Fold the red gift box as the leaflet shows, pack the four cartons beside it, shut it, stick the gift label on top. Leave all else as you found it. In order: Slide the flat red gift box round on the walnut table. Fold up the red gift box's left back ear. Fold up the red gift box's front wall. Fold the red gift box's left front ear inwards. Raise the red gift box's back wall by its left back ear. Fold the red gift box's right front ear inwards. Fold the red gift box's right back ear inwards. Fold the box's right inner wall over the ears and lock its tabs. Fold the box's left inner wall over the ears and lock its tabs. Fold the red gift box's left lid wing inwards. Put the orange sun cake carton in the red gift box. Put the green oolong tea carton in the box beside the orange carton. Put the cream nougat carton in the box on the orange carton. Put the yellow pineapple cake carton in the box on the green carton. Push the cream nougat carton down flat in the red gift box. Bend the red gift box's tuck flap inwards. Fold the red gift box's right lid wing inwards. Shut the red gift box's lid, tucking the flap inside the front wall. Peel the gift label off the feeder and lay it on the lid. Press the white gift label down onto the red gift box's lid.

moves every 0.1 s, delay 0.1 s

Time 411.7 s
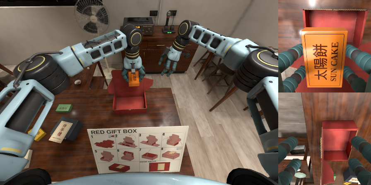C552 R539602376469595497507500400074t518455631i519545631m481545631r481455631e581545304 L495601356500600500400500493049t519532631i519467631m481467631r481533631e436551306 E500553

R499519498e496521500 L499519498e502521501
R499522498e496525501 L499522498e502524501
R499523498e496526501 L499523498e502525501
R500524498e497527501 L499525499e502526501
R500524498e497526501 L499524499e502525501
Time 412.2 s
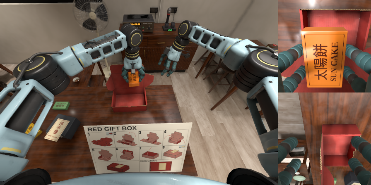C552 R539602376469595497507500400074t518455631i519545631m481545631r481455631e581545305 L495601356500600500400500493049t519532631i519467631m481467631r481533631e436551306 E500553

R500524498e497526501 L499524499e502525501
R499523498e496525501 L499523498e502524501
R499523498e496525501 L499523498e502524501
R499523498e496525501 L499523498e502524501
R500524498e497527501 L500524499e503525501
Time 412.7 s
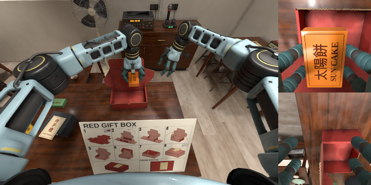C552 R539602376469595497507500400074t518455631i519545631m481545631r481455631e581545305 L494601356500600500400500493049t519532631i519467631m481467631r481533631e436551306 E500553

R500523498e497527501 L500523499e503525501
R500525498e497527501 L500524499e503526501
R500524498e497526501 L499523499e502525501
R499524498e496525501 L499524498e502524501
R499523498e496526501 L499524498e502525500
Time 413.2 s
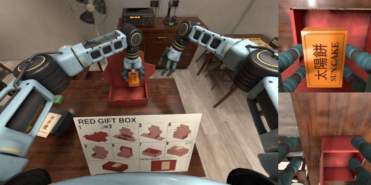C552 R539602376469595497507500400074t518455631i519545631m481545631r481455631e581545305 L494601356500600500400500493049t519532631i519467631m481467631r481533631e436551306 E500553

R499522498e496526501 L499523498e503525500
R500519498e497524501 L499519499e502523501
R500513498e497519501 L500513499e503518501
R500507498
hold
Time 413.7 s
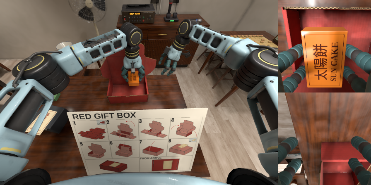C552 R539600376469595498507500400074t518455631i519545631m481545631r481455631e581544304 L494599356500600500400500493049t519532631i519467631m481467631r481533631e436550306 E500553

hold
hold
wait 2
Re496502502 Le502488500
Le503474500
Le504462498
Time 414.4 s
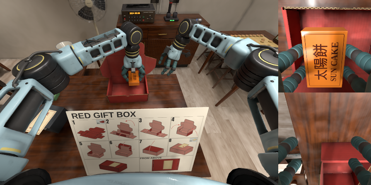C552 R539600376469595497507500400074t518455631i519545631m481545631r481455631e581544304 L495599356500600500400500493049t519532631i519467631m481467631r481533631e437547306 E500553

L499499498500500500500e508457496
Le512457494
Le516458492
Le520461491
L498498500e524464489
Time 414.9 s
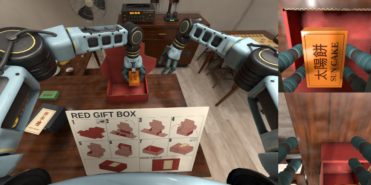C552 R539600376469595497507500400074t518455631i519545631m481545631r481455631e581544305 L495599356500600500400500493049t519532631i519467631m481467631r481533631e441529304 E500553

Le527467488
Le525475489
L498498500
hold
hold
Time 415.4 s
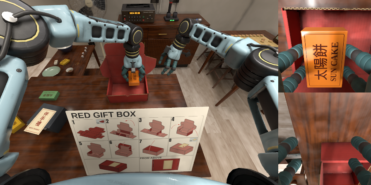C552 R539600376469595497507500400074t518455631i519545631m481545631r481455631e581544305 L495599356500600500400500493049t519532631i519467631m481467631r481533631e448519300 E500553

hold
hold
hold
L500514501
L500529505e499529512
L500545507500501500500e497543516
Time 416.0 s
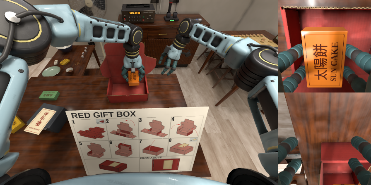C552 R539600376469595498507500400074t518455631i519545631m481545631r481455631e581544305 L495602357500600499400500493049t519532631i519467631m481467631r481533631e448522301 E500553

L499552508e494551516
L499554505e495551513
L499551502e496549510
L499543500e500539506
L499534499
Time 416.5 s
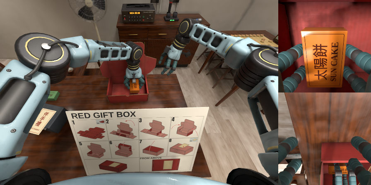C552 R539600376469595498507500400074t518455631i519545631m481545631r481455631e581544304 L495623359500600499400499494049t519532631i519467631m481467631r481533631e447541306 E500553

L499522499
hold
hold
hold
hold
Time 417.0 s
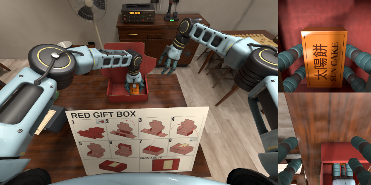C552 R539600376469595497507500400074t518455631i519545631m481545631r481455631e581544305 L495628359500600500400500494049t519532631i519467631m481467631r481533631e447544306 E500553

L499490498t500492499i500514497m500512498r500488498
L499478498t500497500i500505500m500504500r500496500
L498460497t500501500i500499500m500499500r500501500
L496445495t500503500i500497500m500497500r500503500e489469496
L491436489500497500500t500505500i500495500m500495500r500505500e482461493
